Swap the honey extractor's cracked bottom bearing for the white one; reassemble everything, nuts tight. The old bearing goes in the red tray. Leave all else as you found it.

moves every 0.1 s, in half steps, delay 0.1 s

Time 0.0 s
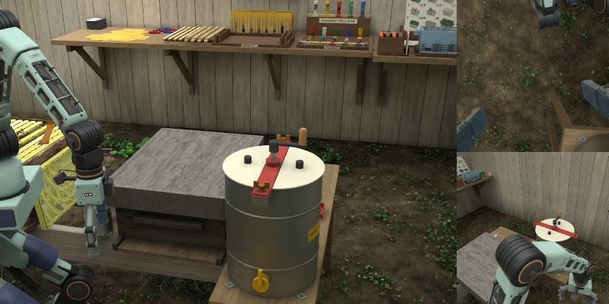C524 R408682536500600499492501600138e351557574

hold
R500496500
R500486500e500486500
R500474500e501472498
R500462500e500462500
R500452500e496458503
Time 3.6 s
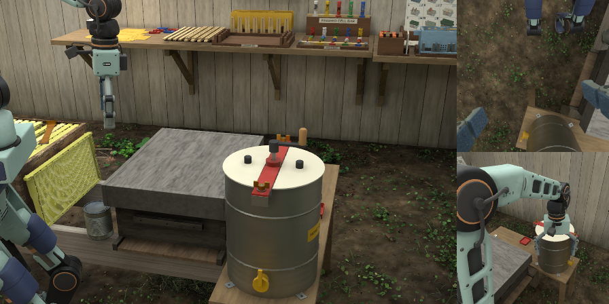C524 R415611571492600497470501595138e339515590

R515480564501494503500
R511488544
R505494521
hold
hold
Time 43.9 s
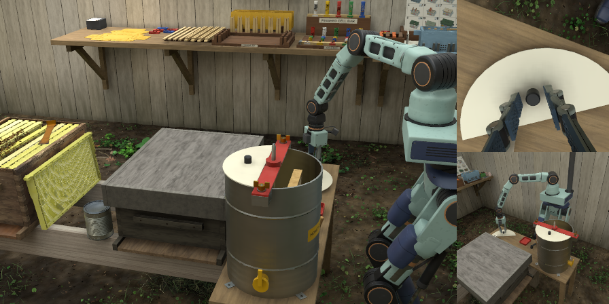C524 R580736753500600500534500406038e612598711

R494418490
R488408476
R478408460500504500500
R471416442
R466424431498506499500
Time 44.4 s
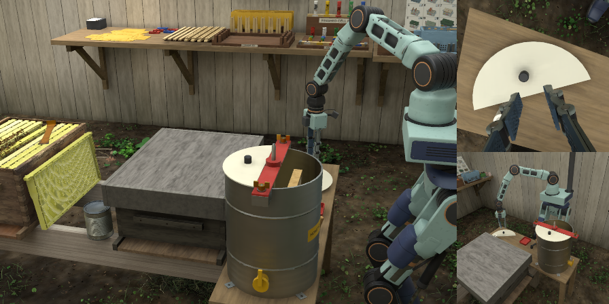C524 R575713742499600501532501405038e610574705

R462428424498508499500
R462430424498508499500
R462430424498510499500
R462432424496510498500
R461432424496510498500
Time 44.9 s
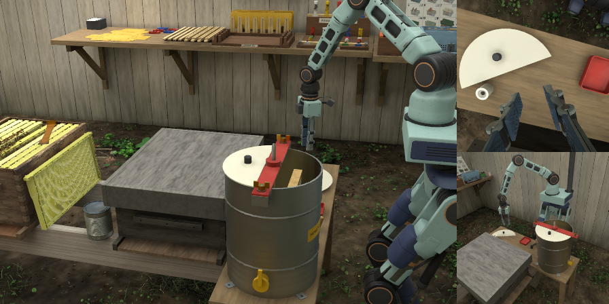C524 R566695723499600501524501403038e604554690

R462432424498512499500
R462430424498512499500
R462432424498510499500
R462432424498510499500
R462432424498512499500
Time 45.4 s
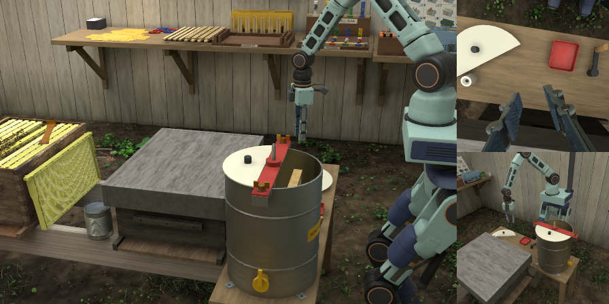C524 R555675701500600500512500401038e602539673

R462430424498512499500
R462432424498510499500
R461432426500510500500
R461432426500510500500
R462432424498512499500
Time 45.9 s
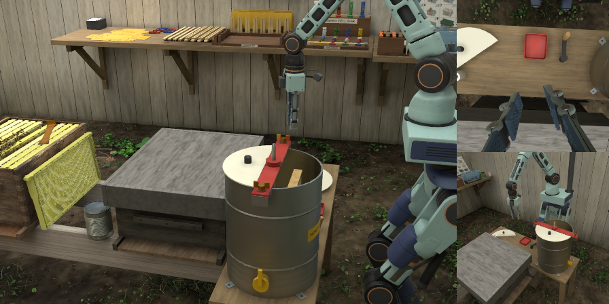C524 R546658682499600501503501400038e605528656

R461434424498512499500
R461436424498510499500
R459442418498510499500
R456450415500510500500
R454458409500510500500
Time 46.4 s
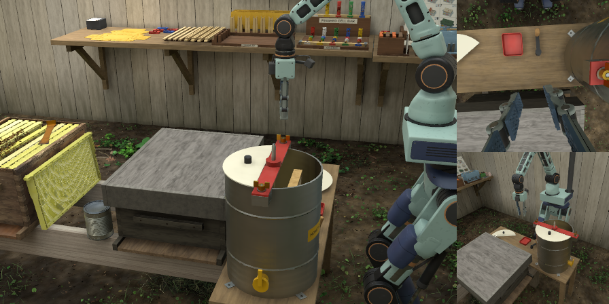C524 R535641660500600500492500400038e607524644

R454464406500512500500
R451474407498512499500
R450480405498510499500
R453484404500510500500
R453482404499510502500
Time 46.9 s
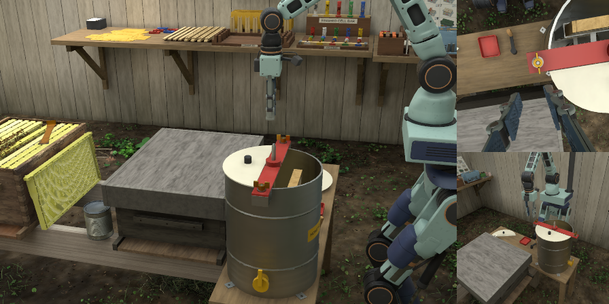C524 R522633634500600501482501402038e601526636

R451484403499510502500e464520477
R451486403500508500500
R451488403498506499500
R453492404497504501500
R458500420499504502500
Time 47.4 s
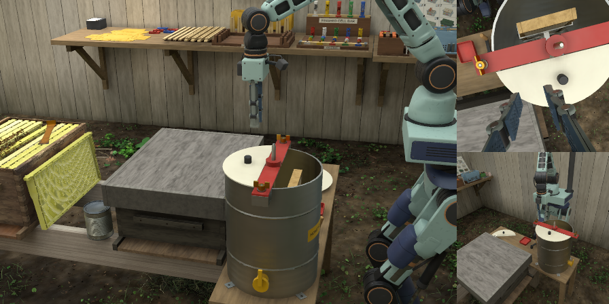C524 R509630607500600500475500403038e590533627

R468508439
R482522461
R491532482
R496524495
hold
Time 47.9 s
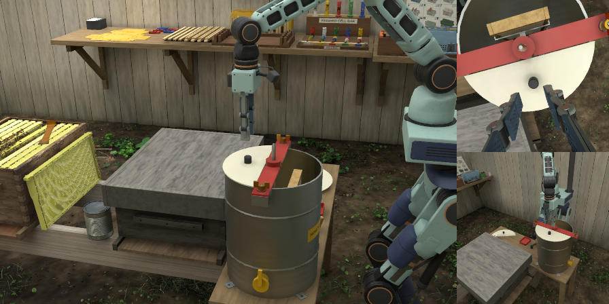C524 R504635597500600500474500403038e584538623

hold
hold
R503524499
R503550499
R501566498
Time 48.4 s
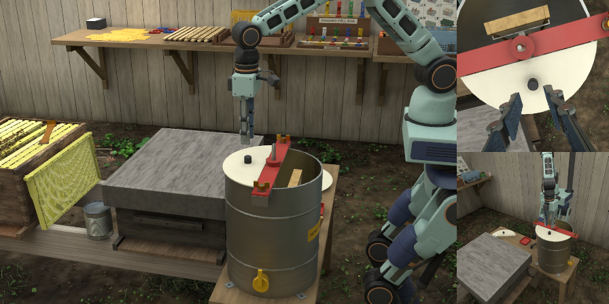C524 R505640597500600500474500403038e582539623

R501568498
R501554498
R500536500
R499516502
R502506501
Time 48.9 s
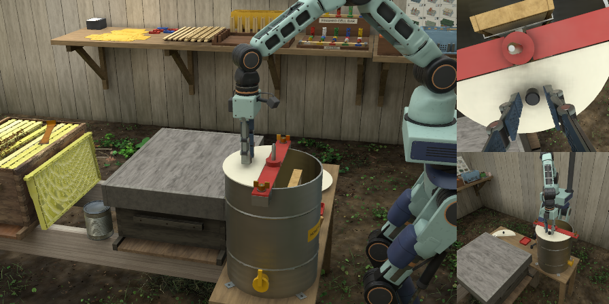C524 R505652597500600500474500403038e579543622

hold
R500500500500500500462
hold
hold
hold
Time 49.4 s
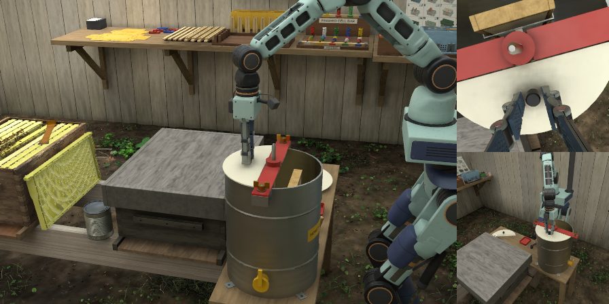C524 R505653597500600500474500403021e579543622

hold
hold
hold
hold
R500474500
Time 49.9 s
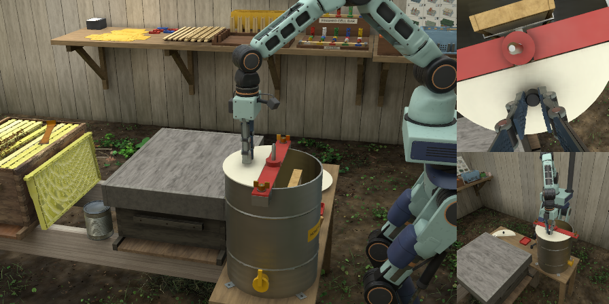C524 R505652597500600500474500403021e579543622

R499444502
R501414507
R505404521500502500500
R510408546500506500500
R518426570500508500500
